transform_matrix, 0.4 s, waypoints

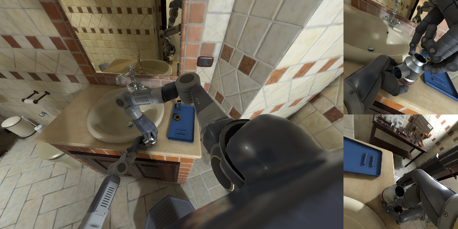R 455 -147 114, 0 0 -100, -95 -32 0, 32, tips 15 22 124, 24 68 125, 6 70 125, -10 40 64, -21 39 58. L 459 -135 28, -11 -86 -50, -99 13 0, 33, tips 15 -13 124, 15 -78 125, 7 -45 63, -10 -43 56, -22 -42 51. Base. Head -35 48. Camera 99 -45 671, 55 -38 -75, -57 -82 0
right matrix: 0.325 -0.946 0.002 0.455 -0.946 -0.325 -0.004 -0.147 0.004 0.000 -1.000 0.114; gripper: 0.032; thumb: 0.015 0.022 0.124; index: 0.024 0.068 0.125; middle: 0.006 0.070 0.125; ring: -0.010 0.040 0.064; little: -0.021 0.039 0.058
left matrix: -0.064 -0.992 -0.111 0.459 -0.497 0.128 -0.858 -0.135 0.865 0.001 -0.501 0.028; gripper: 0.033; thumb: 0.015 -0.013 0.124; index: 0.015 -0.078 0.125; middle: 0.007 -0.045 0.063; ring: -0.010 -0.043 0.056; little: -0.022 -0.042 0.051
base: 0.000 0.000 0.000
head: -0.604 0.840

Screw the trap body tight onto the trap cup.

right matrix: -0.557 -0.831 0.000 0.454 -0.831 0.557 -0.001 -0.147 0.001 0.000 -1.000 0.112; gripper: 0.017; thumb: 0.018 0.048 0.116; index: 0.022 0.057 0.122; middle: 0.005 0.056 0.120; ring: -0.010 0.040 0.060; little: -0.021 0.039 0.054
left matrix: -0.063 -0.992 -0.112 0.459 -0.497 0.128 -0.858 -0.135 0.865 0.002 -0.501 0.028; gripper: 0.018; thumb: 0.018 -0.046 0.116; index: 0.019 -0.046 0.116; ring: -0.010 -0.044 0.056
